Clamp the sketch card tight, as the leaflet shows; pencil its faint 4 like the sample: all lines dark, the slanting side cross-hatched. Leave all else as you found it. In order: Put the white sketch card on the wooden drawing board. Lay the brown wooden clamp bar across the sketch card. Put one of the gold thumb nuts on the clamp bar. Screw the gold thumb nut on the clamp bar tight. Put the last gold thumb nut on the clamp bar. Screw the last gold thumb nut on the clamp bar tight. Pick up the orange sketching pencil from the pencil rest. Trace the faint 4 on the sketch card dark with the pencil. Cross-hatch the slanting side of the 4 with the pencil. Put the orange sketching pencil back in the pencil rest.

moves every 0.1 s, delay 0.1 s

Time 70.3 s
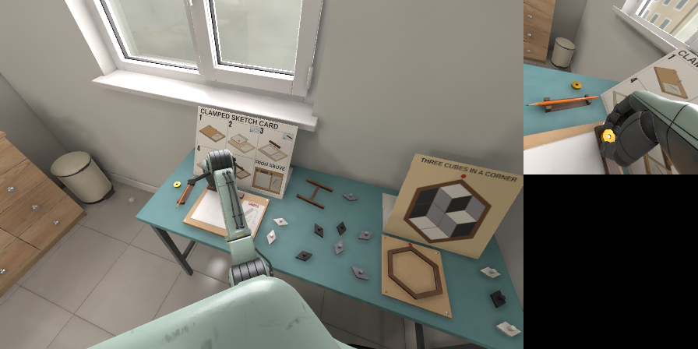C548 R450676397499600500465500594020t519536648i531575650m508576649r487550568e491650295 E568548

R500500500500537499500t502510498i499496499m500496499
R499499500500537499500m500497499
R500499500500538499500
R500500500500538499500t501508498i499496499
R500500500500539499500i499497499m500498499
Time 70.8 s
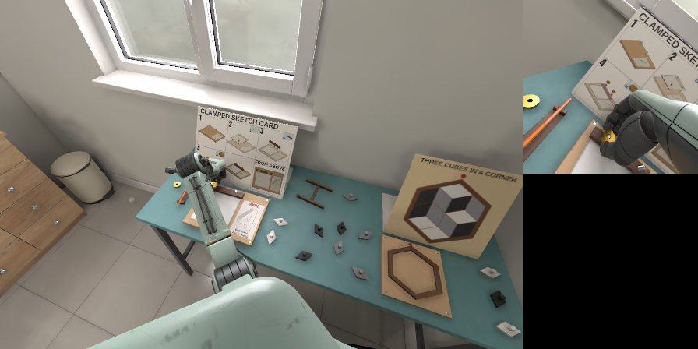C548 R450676397499600500534500594021t520536649i531576650m508576649r487552568e481647295 E568548

R500500500500539499500t501507498
R500500500500537499500
R500499500500534500500t501505499i500498500m500498500
R500499500500529500500t500502500i500499500m500499500
R500500500500525500500t500499500i500501500m500501500
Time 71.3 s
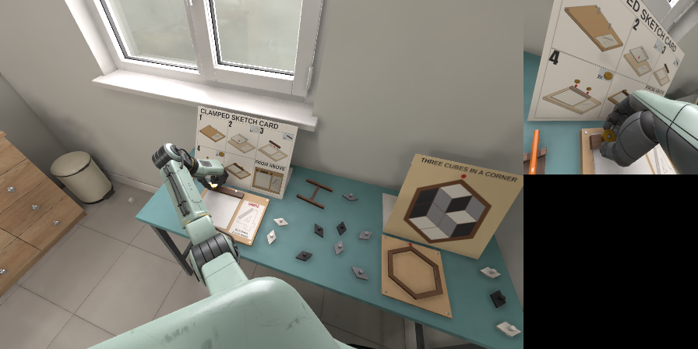C548 R450676397499600500587500549021t519536648i531576650m508576649r487552568e469633305 E568548

R500500500500523500500
R500500500499516500500i500502500m500501500
R500499500499507500500t501499500m500501500
Rt501497500i500503500m500504500
Rt501495500i500504500m500505500r500498504
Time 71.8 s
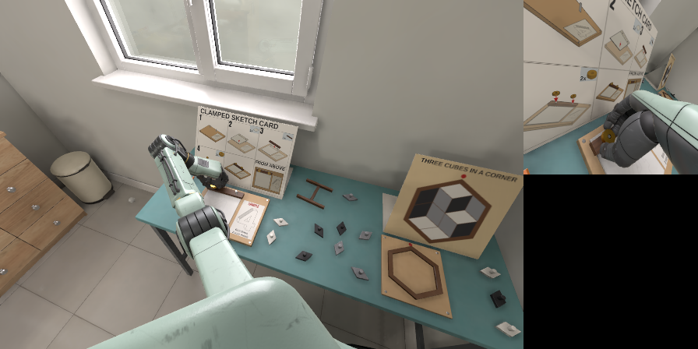C548 R450676397500600500599500516025t519534649i531578650m508578649r487552568e464619314 E568548

Rt500496500r500499506
R500500500r500499506
R500500500500494500500r500499506
R500499500500484500500i500501500r500498505
R501500499500478500500r500498505
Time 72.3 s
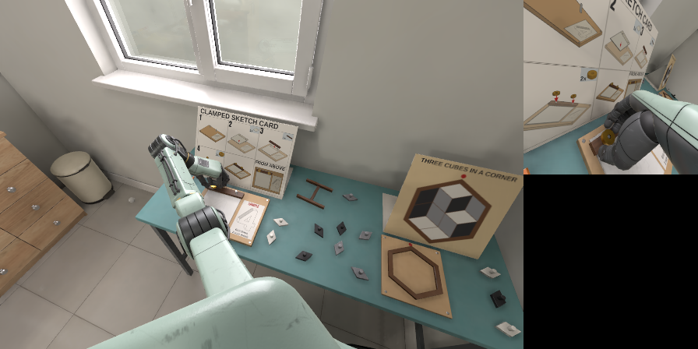C548 R450676397500600500598500520034t520529649i531582650m508583649r487550575e465620313 E568548

R501500499501476500500
R500500500501471500500
R500500500500467500500
R501500500500464500500
R501500500501463500500
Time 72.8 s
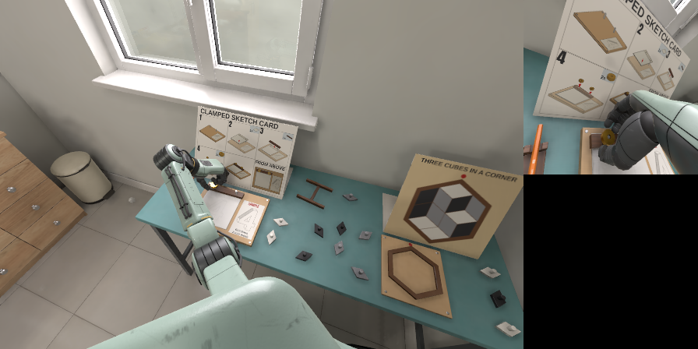C548 R450676397500600500575500566034t520529649i531583650m508583649r487548580e472638302 E568548

R501501499501463500500
R500501500500463500500
R500500500500463501500
R500500500500463501500
R501500500500464501500
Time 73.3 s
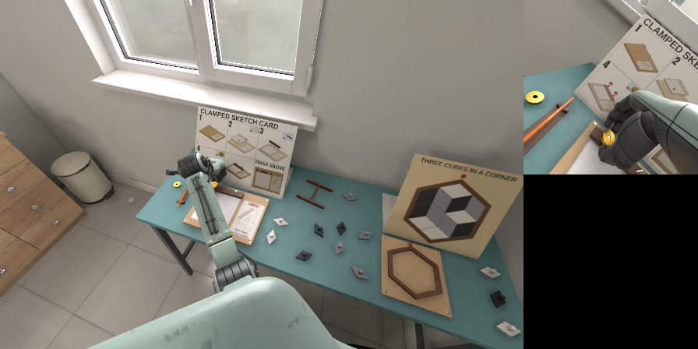C548 R450676397501600500513500599034t520529649i531583650m508583649r487548580e484649293 E568548

R501500500500465501500
R500501500499465501500
R500500501499465501500
R500500501499465501500
R500500500499464501500
